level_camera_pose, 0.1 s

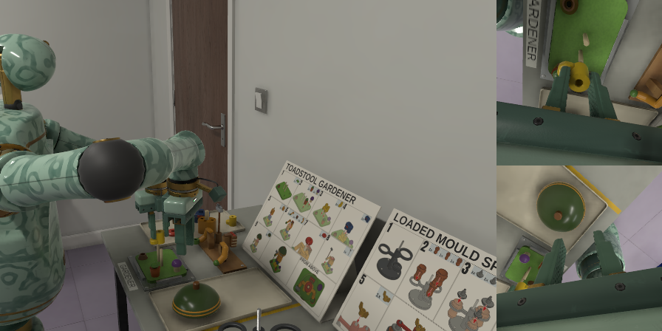R -131 458 925, 0 100 1, -23 1 -97, 37. L -232 537 1153, 1 100 -1, 89 0 46, 24. Base. Camera 654, 0 29 96, 100 -1 0
R467614481500600501477501403037 L442634538501600499589500546024 B500500500

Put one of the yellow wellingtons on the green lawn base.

L442636539500600499589500546000
